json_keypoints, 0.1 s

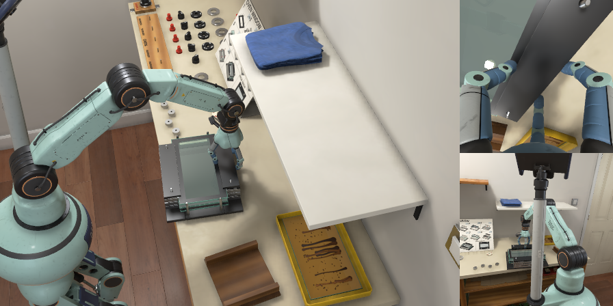R 565 109 85, -6 1 -100, 100 -7 -6, 71, tips 0 -40 149, 37 27 148, -36 26 148. Base. Camera 318 -1151 1491, 14 67 -73, 97 -23 -3
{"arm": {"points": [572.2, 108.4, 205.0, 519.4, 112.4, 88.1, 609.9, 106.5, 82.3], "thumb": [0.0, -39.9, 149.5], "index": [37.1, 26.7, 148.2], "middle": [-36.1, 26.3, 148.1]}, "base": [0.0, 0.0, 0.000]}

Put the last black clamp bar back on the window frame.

{"arm": {"points": [575.1, 107.0, 204.0, 529.7, 110.5, 86.7, 604.8, 105.6, 81.8], "thumb": [0.0, -20.4, 145.1], "index": [32.9, 14.3, 147.0], "middle": [-31.5, 13.3, 146.7]}, "base": [-0.1, 0.0, 0.000]}
